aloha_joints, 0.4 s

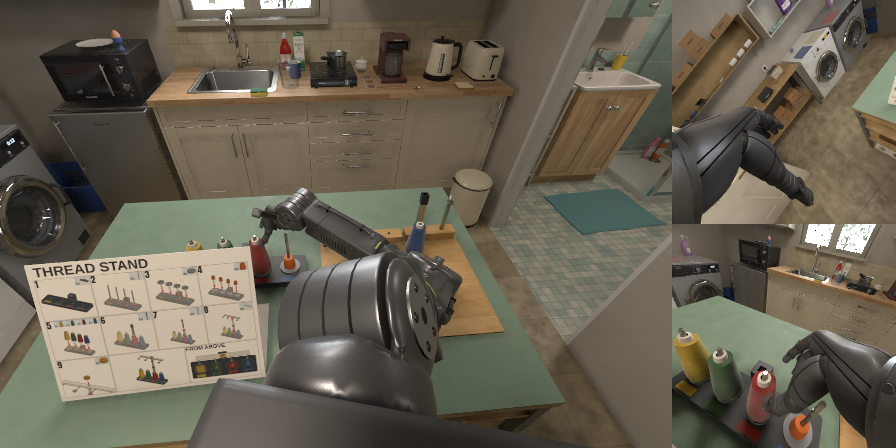R joints -30 39 43 96 39 -48 56, 355 -632 160, 47 16 -87, 35 -94 1, 36, tips 12 6 104, 12 73 106, 6 36 62, -8 34 56, -18 33 50. L joints -19 138 54 114 108 -70 61, 447 157 581, 0 0 -100, -100 0 0, 81, tips 13 10 103, 18 -89 104, 3 -90 105, -11 -90 102, -24 -88 86. Torso joints 930. Base. Head -80 42. Camera 67 -84 727, 13 -73 -67, -98 -17 0
[-0.340, 2.401, 0.946, 1.991, 1.891, -1.230, 1.061, 1.00, 0.013, 0.010, 0.103, 0.018, -0.089, 0.104, 0.003, -0.090, 0.105, -0.011, -0.090, 0.102, -0.024, -0.088, 0.086, -0.517, 0.684, 0.743, 1.674, 0.674, -0.842, 0.974, 0.45, 0.012, 0.006, 0.104, 0.012, 0.073, 0.106, 0.006, 0.036, 0.062, -0.008, 0.034, 0.056, -0.018, 0.033, 0.050, 0.930, 0.000, 0.000, 0.000, -1.397, 0.734]

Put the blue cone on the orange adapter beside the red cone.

[-0.341, 2.402, 0.946, 1.989, 1.890, -1.229, 1.060, 1.00, 0.013, 0.010, 0.103, 0.018, -0.089, 0.104, 0.003, -0.090, 0.105, -0.011, -0.090, 0.102, -0.024, -0.088, 0.086, -0.637, 0.517, 0.957, 1.741, 0.580, -0.880, 1.060, 0.45, 0.012, 0.006, 0.104, 0.012, 0.073, 0.106, 0.005, 0.037, 0.062, -0.008, 0.034, 0.055, -0.018, 0.033, 0.050, 0.930, 0.000, 0.000, 0.000, -1.397, 0.734]
